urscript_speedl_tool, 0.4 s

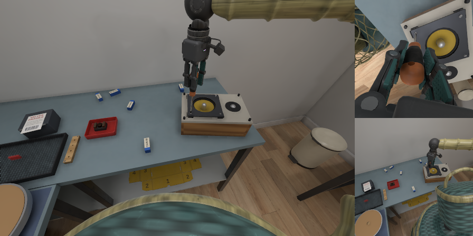R 61 282 465, 0 100 -2, 65 1 76, 30. Base. Head 3 46. Camera 568, 0 72 70, 100 0 0

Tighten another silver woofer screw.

speedl(in_tool([0.003, -0.002, 0.003, 0.03, 0.03, 1.93]), a=5)
rq_move(255)
set_base([0.000, 0.000, 0.000])
set_head([0.00, 0.00])
